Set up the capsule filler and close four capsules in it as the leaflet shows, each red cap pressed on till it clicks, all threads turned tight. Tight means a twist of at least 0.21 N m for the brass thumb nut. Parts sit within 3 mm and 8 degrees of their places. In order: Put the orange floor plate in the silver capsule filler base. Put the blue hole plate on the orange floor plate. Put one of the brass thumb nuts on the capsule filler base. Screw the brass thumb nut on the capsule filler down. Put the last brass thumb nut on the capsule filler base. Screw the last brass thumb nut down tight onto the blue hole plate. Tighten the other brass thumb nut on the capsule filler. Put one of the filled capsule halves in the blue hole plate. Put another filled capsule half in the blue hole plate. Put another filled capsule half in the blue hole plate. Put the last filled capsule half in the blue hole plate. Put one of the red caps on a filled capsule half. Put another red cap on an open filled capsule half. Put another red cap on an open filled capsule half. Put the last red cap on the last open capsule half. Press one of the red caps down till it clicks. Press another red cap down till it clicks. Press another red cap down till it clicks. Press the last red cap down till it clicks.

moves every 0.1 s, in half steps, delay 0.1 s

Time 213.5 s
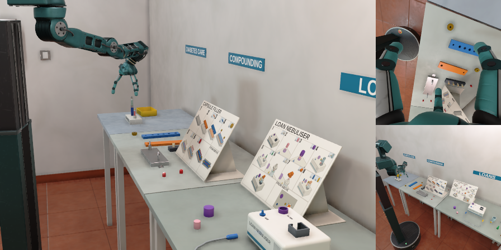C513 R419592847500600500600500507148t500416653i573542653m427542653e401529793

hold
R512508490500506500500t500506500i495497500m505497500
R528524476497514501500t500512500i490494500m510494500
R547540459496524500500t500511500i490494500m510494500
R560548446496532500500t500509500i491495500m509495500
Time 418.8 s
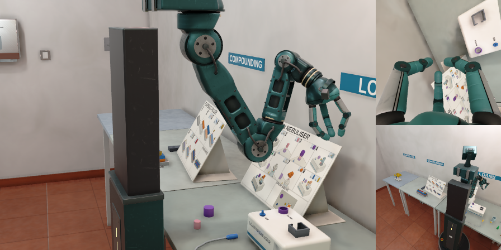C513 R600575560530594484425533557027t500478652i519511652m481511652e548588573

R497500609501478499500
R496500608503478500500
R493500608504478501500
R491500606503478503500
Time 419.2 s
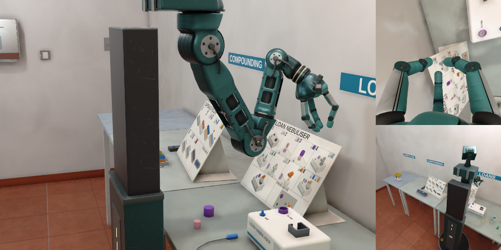C513 R599575583533594491417533545027t500478652i519511652m481511652e544587584

R490502608504478504500
R489502607504478504500
R487500608504478504500
R486500607505478507500
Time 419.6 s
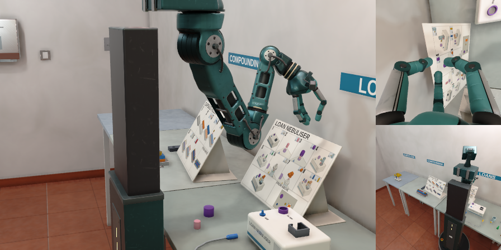C513 R597575607531595498410530531027t500478652i519511652m481511652e542585595

R486502607506478508500
R483504607505480510500
R481502605502480510500
R480502607502480513500
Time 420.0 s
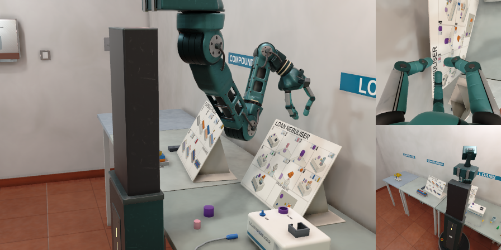C513 R593576630524597504404523517027t500478652i519511652m481511652e541580605

R480504607499482516500
R479504606496484519500
R479504606497484521500
R479504606494484521500
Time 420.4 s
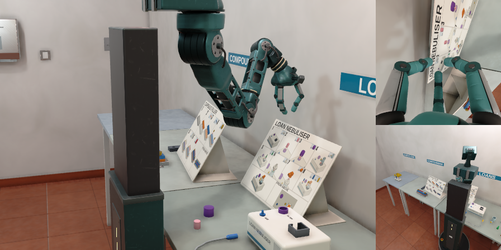C513 R588577654510599503401510504027t500478652i519511652m481511652e541571616

R479504606492484520500
R477502607496482513500
R477500607500478503500
R476500606503476500500
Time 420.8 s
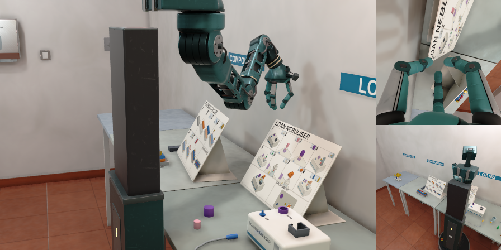C513 R583577677500600499400500490027t500478652i519511652m481511652e540558628

R477500607503474500500
R480500607501474499500
R484504603501476499500
R489516577503480500500
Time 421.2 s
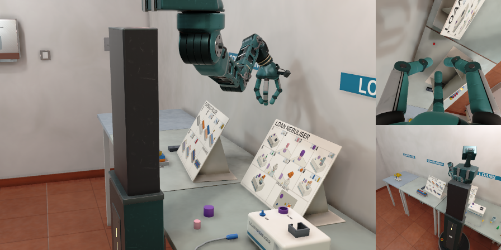C513 R578578699500600498404499472027t500478652i519511652m481511652e537542638

R493524546504488498500
R499518518
hold
hold
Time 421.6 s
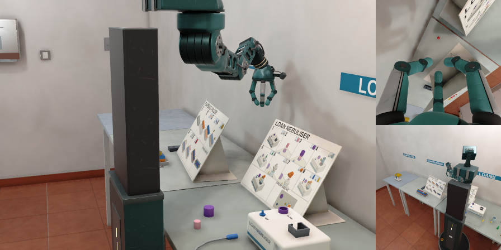C513 R577581705500600500406500467027t500478652i519511652m481511652e536537639

R503502500500500500500
hold
R500502500
R500508500e501512499
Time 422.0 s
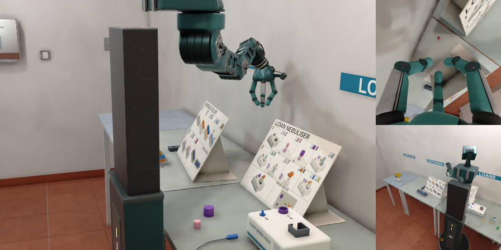C513 R577582706500600500406500467027t500478652i519511652m481511652e537537639

R501516499e500520500
R501526499e501528499
R500534500e500536500
R500544500e500544500
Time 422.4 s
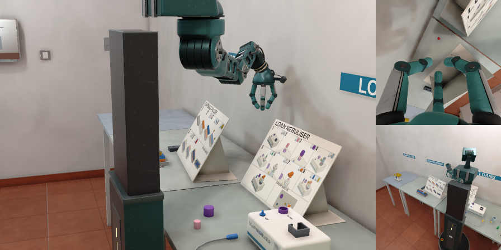C513 R577587705500600500406500467027t500478652i519511652m481511652e537543639

R500550500e500548500
R500558500e500550497
R500552500e500548497
R500546500e500546500
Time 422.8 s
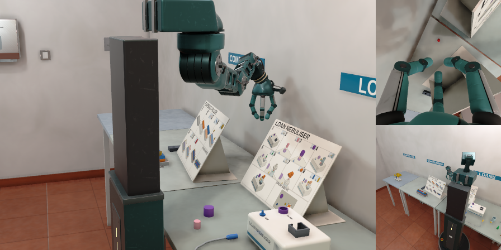C513 R577599705500600500406500467027t500478652i519511652m481511652e536553639

R500542500e500544500
R500542500e500544500
R500542500e500544500
R500544500e501546499
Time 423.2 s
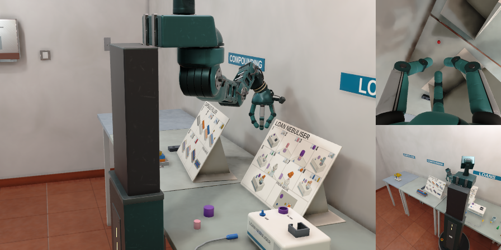C513 R577608705500600500406500467027t500478652i519511652m481511652e536563639

R500544500e501546499
R500544500e501546499
R500548500e501548499
R500548500e501548499
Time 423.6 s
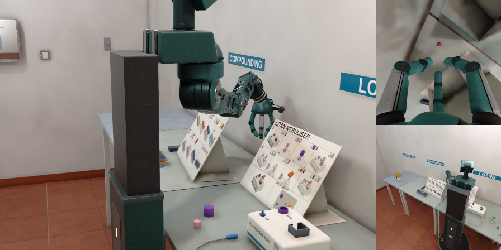C513 R577618706500600500406500467027t500478652i519511652m481511652e536573639

R501546499e501546499
R501542499e501544499
R500540500e500542500
R500542500e500544500
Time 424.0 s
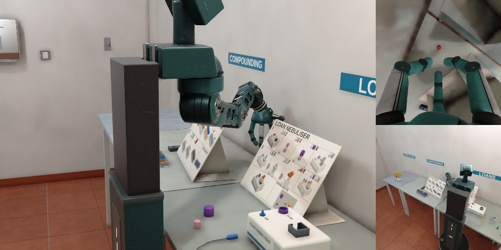C513 R577628705500600500406500467027t500478652i519511652m481511652e537583639

R500546500e500546500
R500546500e500548500
R500544500e500546500
R500542500e500546500
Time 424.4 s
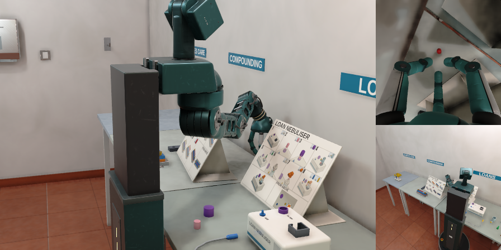C513 R577638705500600500406500467027t500478652i519511652m481511652e537593639

R500540500e500544500
R500532500e500538500
R500522500e500526500
R500510500
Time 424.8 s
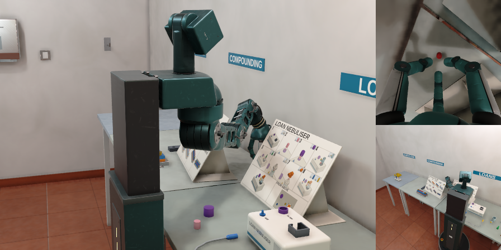C513 R577645706500600500406500467027t500478652i519511652m481511652e537600640

hold
hold
hold
R500518497
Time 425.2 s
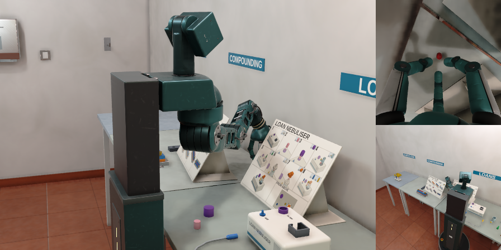C513 R577645705500600500406500467027t500478652i519511652m481511652e537600640

R500532494501498501500
R503542494
R503540497500500500500
R500536497
